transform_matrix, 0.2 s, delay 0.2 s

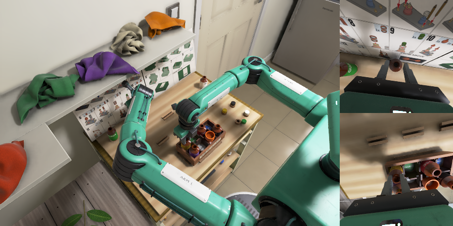R 504 85 111, 0 0 -100, 0 -100 0, 21. L 837 137 109, 57 1 -82, 1 -100 0, 41. Base. Camera 163 466 953, 47 -40 -79, -68 -74 -3
right matrix: 1.000 0.001 -0.001 0.504 0.001 -1.000 -0.005 0.085 -0.001 0.005 -1.000 0.111; gripper: 0.021
left matrix: 0.823 0.007 0.568 0.837 0.004 -1.000 0.007 0.137 0.568 -0.004 -0.823 0.109; gripper: 0.041
base: 0.000 0.000 0.000

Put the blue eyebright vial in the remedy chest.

right matrix: 1.000 0.000 -0.003 0.504 0.000 -1.000 -0.004 0.085 -0.003 0.004 -1.000 0.111; gripper: 0.012
left matrix: 0.819 0.007 0.574 0.837 0.006 -1.000 0.003 0.137 0.574 0.001 -0.819 0.094
